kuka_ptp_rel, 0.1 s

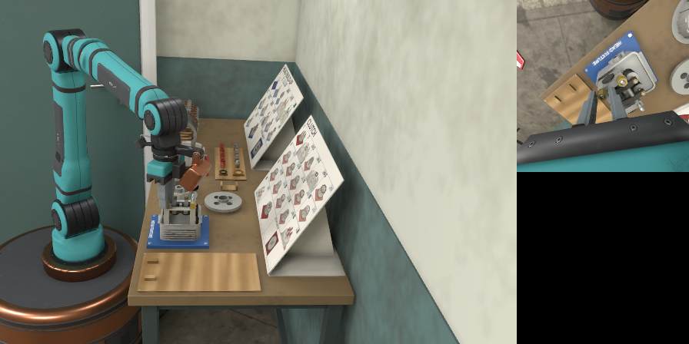R joints 62 1 98 0 82 -30, 342 -533 117, 0 0 -100, 53 85 0, 22. Camera 265 -1710 776, 23 87 -44, 97 -22 7

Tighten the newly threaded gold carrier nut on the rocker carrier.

PTP_REL {A1 -0.02, A2 0.02, A3 -0.06, A4 -0.02, A5 0.12, A6 -11.73}
